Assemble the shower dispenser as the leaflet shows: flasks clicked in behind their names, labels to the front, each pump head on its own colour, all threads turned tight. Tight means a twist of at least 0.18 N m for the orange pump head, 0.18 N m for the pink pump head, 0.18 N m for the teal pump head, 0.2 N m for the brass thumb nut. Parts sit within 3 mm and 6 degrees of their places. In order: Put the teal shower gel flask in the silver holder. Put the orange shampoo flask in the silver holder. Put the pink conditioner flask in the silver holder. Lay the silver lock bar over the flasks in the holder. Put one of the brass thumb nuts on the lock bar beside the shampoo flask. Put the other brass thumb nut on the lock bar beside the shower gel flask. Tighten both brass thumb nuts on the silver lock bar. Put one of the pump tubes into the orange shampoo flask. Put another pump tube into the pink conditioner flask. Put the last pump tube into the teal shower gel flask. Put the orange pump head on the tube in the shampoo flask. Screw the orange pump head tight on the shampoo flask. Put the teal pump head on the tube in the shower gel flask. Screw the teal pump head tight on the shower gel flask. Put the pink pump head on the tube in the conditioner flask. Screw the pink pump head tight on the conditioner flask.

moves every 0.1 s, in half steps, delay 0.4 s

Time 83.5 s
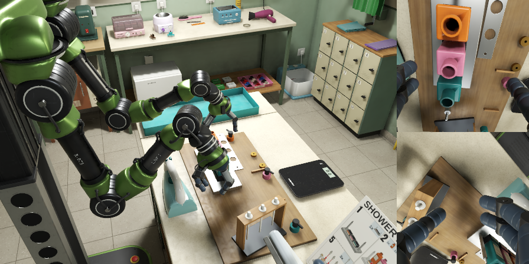C536 R506679429501600500409501541040t500471645i512528647m488528646e427682425 L518697523504600491595499531105t500562646i512439647m488440647e418675525

L560600506t500494500i500505500m500505500
L534614504493496494500t500495500i500504500m500504500
L514610501t500496500i500504500m500504500
L504592499t500496500i500505500
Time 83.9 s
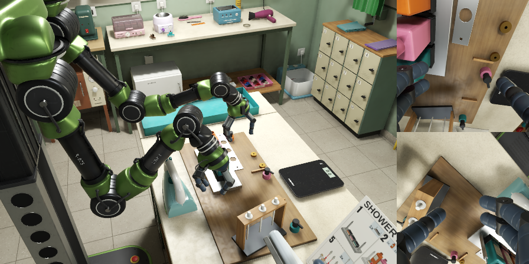C536 R507679429501600500409501541040t500471645i512528647m488528646e427682425 L538703524508598480592500539077t500548645i512453647m488454647e431667527

L500562500i500502500m500502500
Lt500491499i500506499m500506499
Lt500499500i500501500m500501500
Li500501500
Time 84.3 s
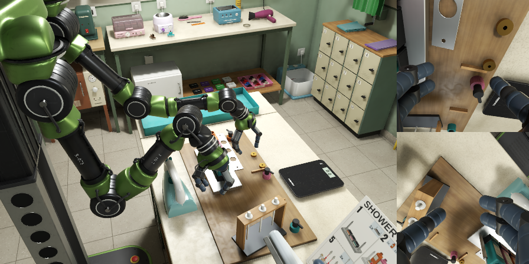C536 R506679429501600500409501541040t500471645i512528647m488528646e427682425 L545721524510597476591500541065t500541645i512459647m488460647e436664528

hold
Lt500502500
B500502500
B500510500
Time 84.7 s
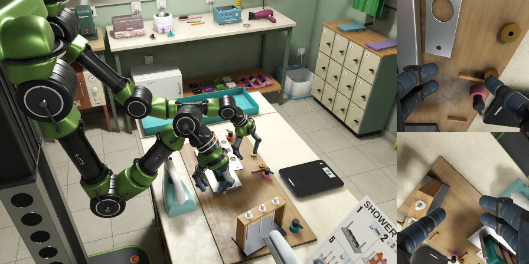C536 R507679429501600500409501541040t500471645i512528647m488528646e427682425 L545727524511597476591500541056t500536645i512462646m488463646e436663528

B500524500
B500538500
B500549500
B500556500
B500558500
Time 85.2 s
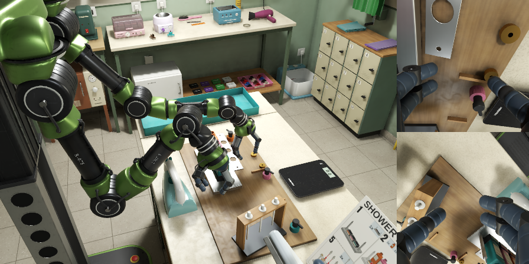C536 R506679430500600500409500541040t500471645i512528647m488528646e427682426 L545727525511597477591499541060t500539645i512462647m488462647e436664530

B500555500
B500548500
B500537500
B500523500
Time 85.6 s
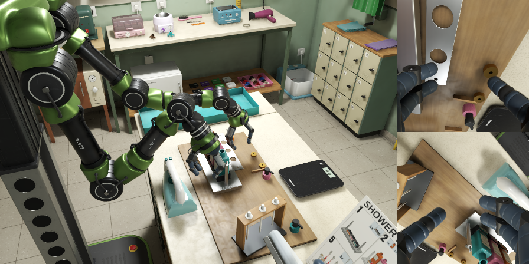C536 R500679450501600500409501541040t500471645i512528647m488528646e421682445 L539727545511597477591499541060t500539645i512462647m488462647e430664549

hold
hold
L500502492 B500500500
L499518496
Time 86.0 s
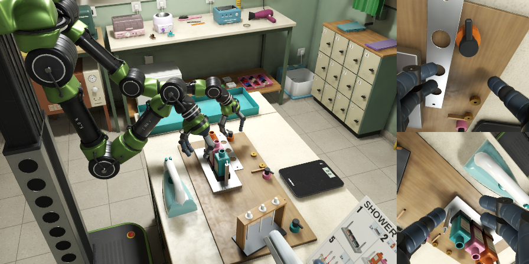C536 R494679471501600499409501541040t500471645i512528647m488528646e415682466 L532727566511596476591500541060t500539645i512462647m488462647e424664569

L496540501
L495554503
L496558501
L498552498
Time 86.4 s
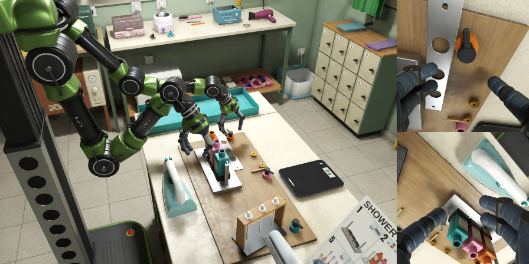C536 R494679471500600500409500542040t500471645i512528647m488528646e414682468 L532727566511597477591499541060t500539645i512462647m488462647e423663571

L499542496
L498524498
L496512501
L493502511
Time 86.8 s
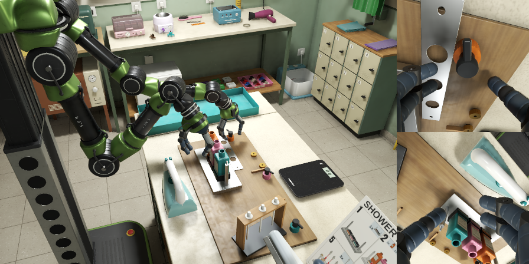C536 R493679473501600500409501541040t500471645i512528647m488528646e414682468 L532735567511597476591500541060t500539645i512462647m488462647e425662571

L489502520
L485502531
L481502539
L478502550
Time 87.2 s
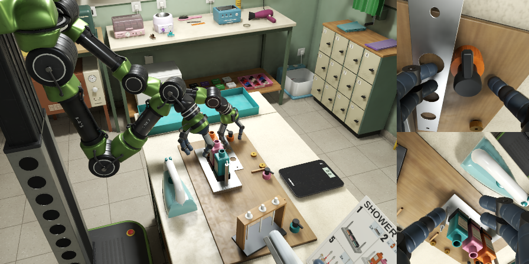C536 R494679472500600500409500541040t500471645i512528647m488528646e414682468 L532740566511597477591500541060t500539645i512462646m488462647e427661571

L478502559502500500500
L477502563
L477502564
L477502564500500500500
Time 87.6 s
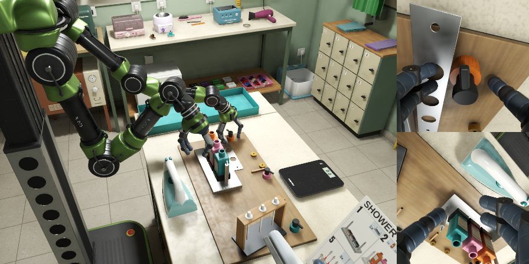C536 R493679472501600500409501541040t500471645i512528647m488528646e414682468 L531740570511597476591500541060t500539645i512462646m488462647e425662573

L477500563i500501501
L481500555
L483500545
L486500534
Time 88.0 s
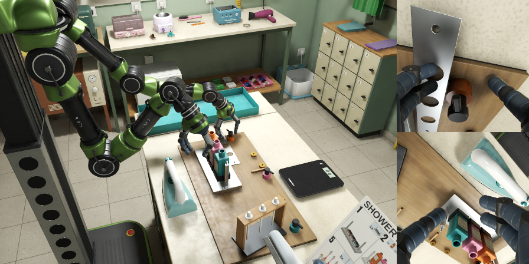C536 R493679472501600500409500541040t500471645i512528647m488528646e414682468 L528740580511597477591500541060t500539645i512462646m488462647e422664577

L491498522
hold
L497492505
L495480495504502501500
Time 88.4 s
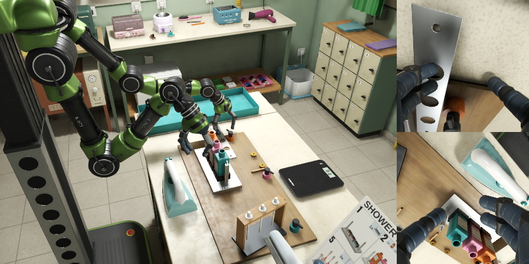C536 R493679472501600500409501541040t500471645i512528647m488528646e414682468 L525740589511597477591500542060t500539645i512462647m488462647e420665580

L491466486508504502500
L482470473517510506500i500500499
L469482464528516511500
L462492459534520514500
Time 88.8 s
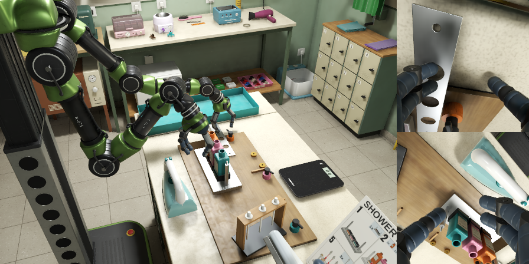C536 R493679472501600500409501541040t500471645i512528647m488528646e414682468 L524740592511597477591500541060t500539645i512462647m488462647e419666581

L462496460534520514500i500499500
L473498473524514510500
hold
hold
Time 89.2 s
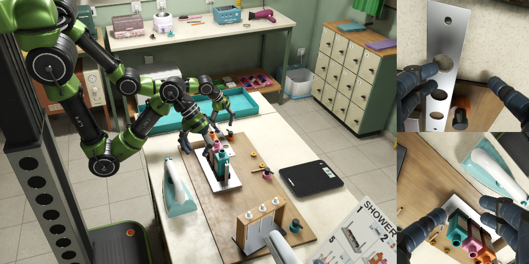C536 R493679472500600500409501541040t500471645i512528647m488528646e414682468 L522736589507599485593499537059t500539645i512463647m488462647e417668578

hold
hold
hold
L496498499
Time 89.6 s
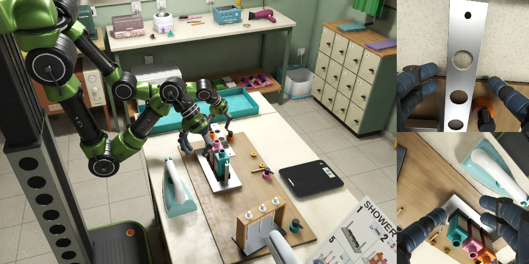C536 R493679472500600500409501541040t500471645i512528647m488528646e414682468 L517736584500600500596500528060t500539645i512462646m488462647e414670574

L497500497
hold
hold
hold
L499512504
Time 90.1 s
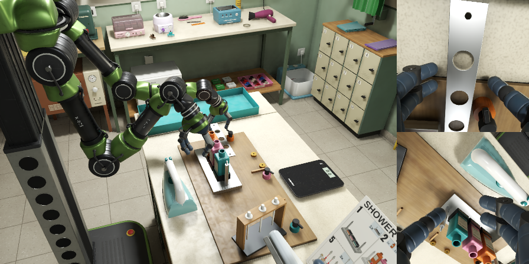C536 R493679472501600500409501541040t500471645i512528647m488528646e414682468 L517736584500600500596500528060t500539645i512462646m488462647e414670573

L500526508
L498536508498502500500
L499536504
L498524502
